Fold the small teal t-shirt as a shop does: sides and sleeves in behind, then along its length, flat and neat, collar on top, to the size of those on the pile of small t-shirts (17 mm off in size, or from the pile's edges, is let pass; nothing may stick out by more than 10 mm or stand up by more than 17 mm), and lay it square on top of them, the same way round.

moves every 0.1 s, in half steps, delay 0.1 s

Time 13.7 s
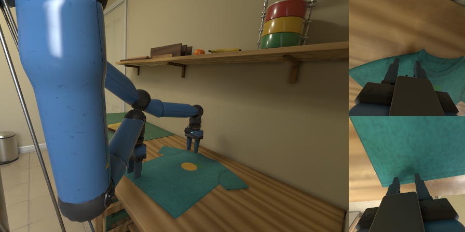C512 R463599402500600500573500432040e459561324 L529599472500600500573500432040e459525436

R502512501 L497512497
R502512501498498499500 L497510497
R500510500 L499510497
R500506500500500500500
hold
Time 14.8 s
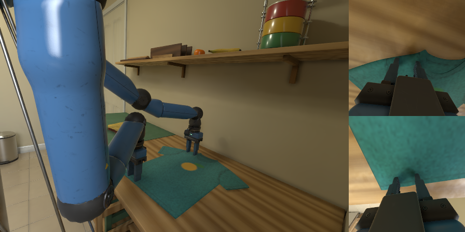C512 R463601402500600500574500432035e459561324 L529601472500600500573500432040e459525436

hold
hold
R500504500500500500494 L498504499500500500495
hold
hold
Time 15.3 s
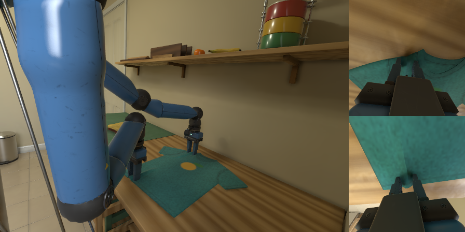C512 R463601402500600500574500432029e459561324 L529601472500600500573500432030e459525436

hold
R501504498500500500495 L498504499500500500494
hold
hold
hold
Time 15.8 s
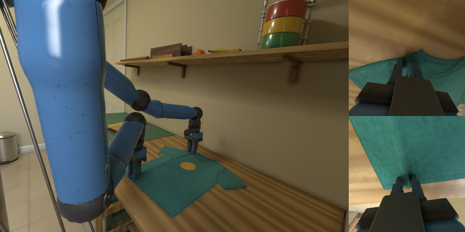C512 R463601402500600500574500432025e459561324 L529601472500600500573500432024e459526436

R500506500498500499495 L500504500499500502495
hold
hold
hold
R500504500500502500494 L499504502500500500494
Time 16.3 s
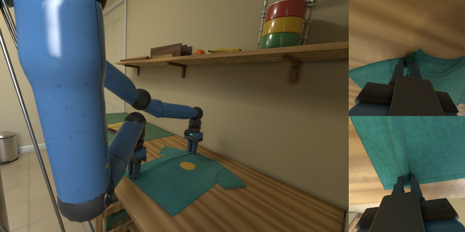C512 R463601402500600499574499432020e459561325 L529601472500600500573500432019e460525436

hold
hold
hold
R501506498500500500494 L498504499500500500495
hold
L500504500500500500497
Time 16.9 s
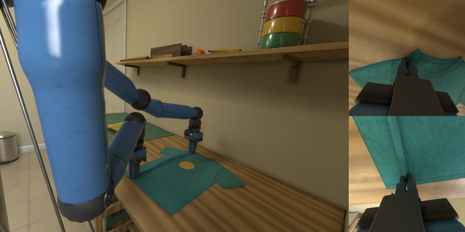C512 R463601402500600500573500432008e459561324 L529601472500600500573500432008e459525436

hold
hold
hold
hold
L497504501500500500490
hold
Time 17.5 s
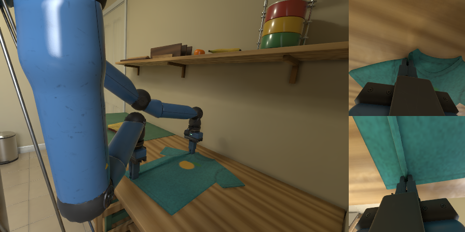C512 R463601402500600500573500432008e459561324 L529601472500600500573500432004e459525436

L500504500
hold
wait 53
R501504498
R501496498e500492500 L500496500e500492500
R500486500e500480500 L500484500e500480500
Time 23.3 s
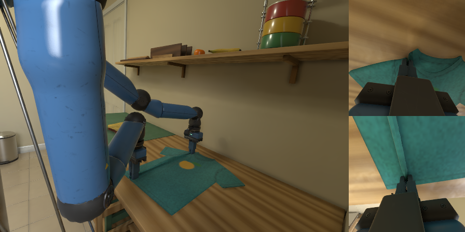C512 R463600402500600500573499432007e459560324 L529600472500600500573500432004e459525436

R500472500500500500495e500468500 L500470500e500466500
R500458500e500460500 L498458499e500460500
R498450499e499458502 L498450499e498458499
R498446499e501458503 L498446499e498460499
R500452500e499458502 L500452500e500458500
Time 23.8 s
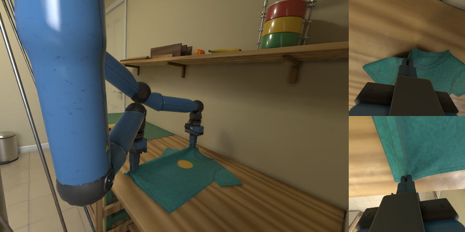C512 R463589402500600500573499432003e459550325 L528589472500600500573500432004e459515436

R500458500e500458500 L500458500e502456501
R500458500e500458500 L500456500e500458500
R501456498e500458500 L500456500e500458500
R501458498e500458500 L500458500e502458501
R498460499e500460500 L500458500e502458501
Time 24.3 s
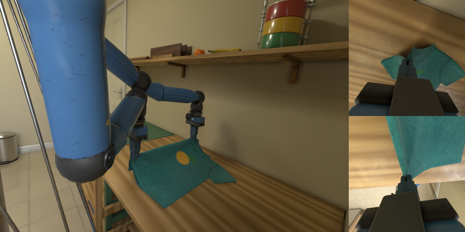C512 R463577402500600500573499432003e459538325 L529577472500600500573500432004e459503436

R498460499e500460500 L500458500e500458500
R500460500e500460500 L500460500e502458501
R500460500e500460500 L500460500e500458500
R500460500e500460500 L500460500e500458500
R500462500e500460500 L498462499e500458500
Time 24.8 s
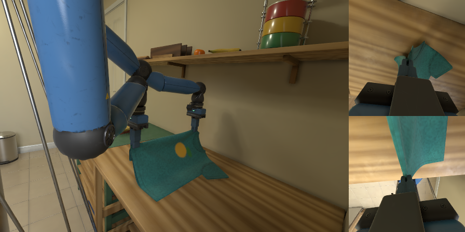C512 R463565402500600500573499432003e459526325 L529565472500600500573500432004e459492436

R500462500e500458500 L498460499e500458500
R498466499e501458498 L498464499e502454501
R498474499e499466496 L500476500e504458501
R500486500e501482498 L500488500e504478501
hold
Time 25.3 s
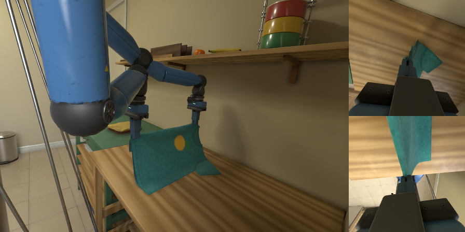C512 R463558402500600500573499432003e458517324 L528558472500600500573500432004e459481436

hold
R500498500
hold
hold
hold
hold
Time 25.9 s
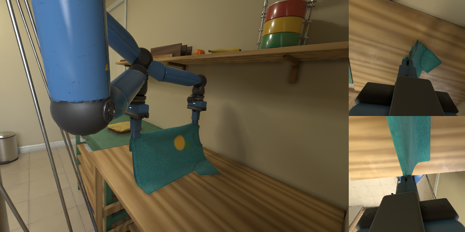C512 R463558402500600500573499432003e459517324 L528558472500600500573500432004e459482436

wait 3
R501498496500498500500 L498498499500498500500
R505498491502496501500 L496496501500496500500
R510498489500494500500 L495496503500494500500
R510496489500492500500 L495496503498494499500
R513496485500492500500 L493496502498492499500
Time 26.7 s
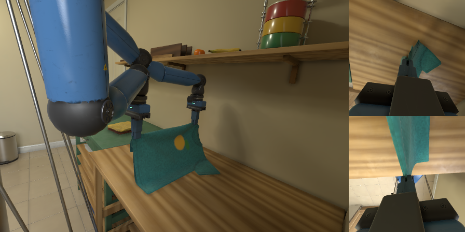C512 R465557400500600500576500435003e459517322 L527557472500600499576500435004e458483436

R516496482498490499500 L491496503501490498500
R518496478498488499500 L487494502501488498500
R521496475499486497500 L485494501498486499500
R524494472499486497500 L485494501498484499500
R526494471499484497500 L483494501499484497500
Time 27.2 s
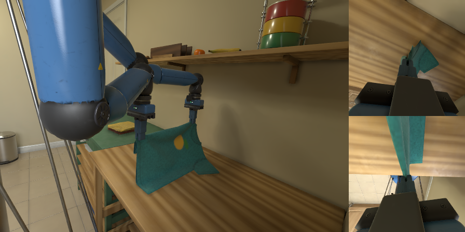C512 R471556394501600499583498444003e458517318 L524556473501600499583498444004e454488435

R529494469499484497500 L481494500499484497500
R529492469497482497500 L481494500499482497500
R530492472497482497500 L480492498499482497500
R530492474497484495500 L480492498499484497500
R530490474497484495500 L478492497497484497500
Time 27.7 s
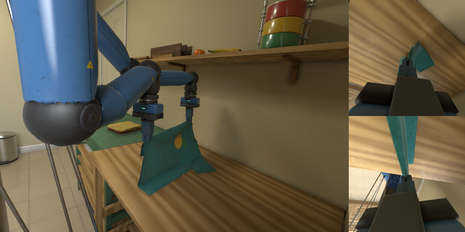C512 R479554386504600498591495459003e457517313 L519554472504600498591495458004e447494433

R530490472497482495500 L478490495497482495500
R530488474498482493500 L477486493498482493500
R531484475498482493500 L476484490498482493500
R534482473499482491500 L476484490498482493500
R534482473497482491500 L474482489496482492500
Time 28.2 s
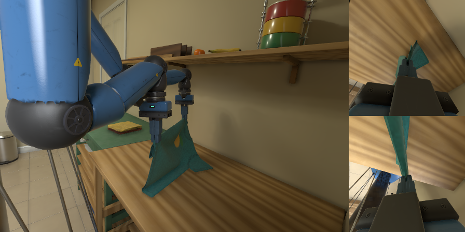C512 R488551378510599497596489475003e456517309 L513551470511599497596489475004e439501430

R533480475497482491500 L474480489497482491500
R533480475497482491500 L475480487499482491500
R533480477497482489500 L473480487499482491500
R532478479499482489500 L473478487499480491500
R532476479499480491500 L471478484499480491500
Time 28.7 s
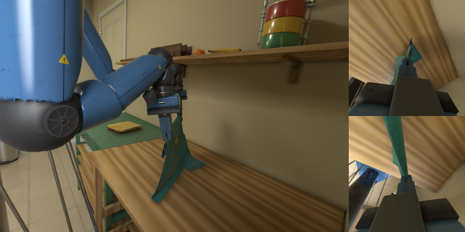C512 R497545372520598498598480492003e453517306 L505545467520598499598480492004e429508425

R533476481499480491500 L470476482499482491500
R533474483499482489500 L470474482499482491500
R533472483501482490500 L470472484501480492500
R533470483501480490500 L468472481501480492500
R532468485501480490500 L469470479501480492500
